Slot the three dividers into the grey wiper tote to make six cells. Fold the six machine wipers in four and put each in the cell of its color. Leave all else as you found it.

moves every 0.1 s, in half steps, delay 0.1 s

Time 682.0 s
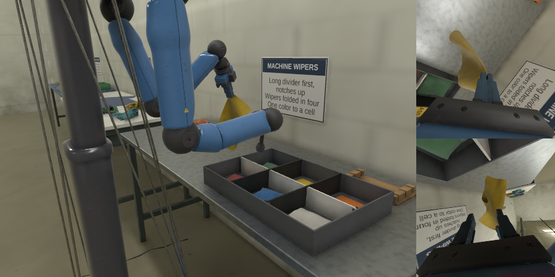C516 R537573538485534593401500484048e478551440 L522549584523586546534449579002e448547540

R497500500 L501498502491476489500
R498498501500502500500 L501498502492478491500
R498498501500502500500 L501496502494482492500
R498498501500502500500 L501496502495486494500
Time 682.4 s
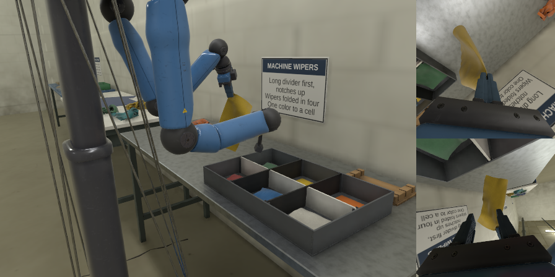C516 R537573538487534593401500486048e477551440 L522548585521587544516452586002e449546541

R498500501 L501498502496490495500
hold
hold
hold
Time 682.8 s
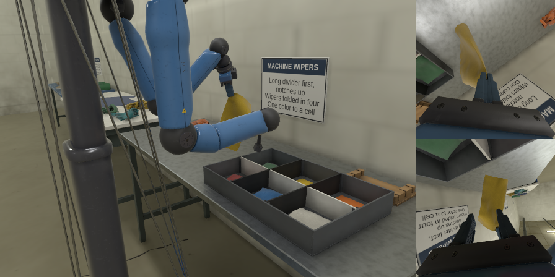C516 R537573538488534593401500487048e477551439 L523548585521587544510454588002e450546541

hold
hold
hold
hold
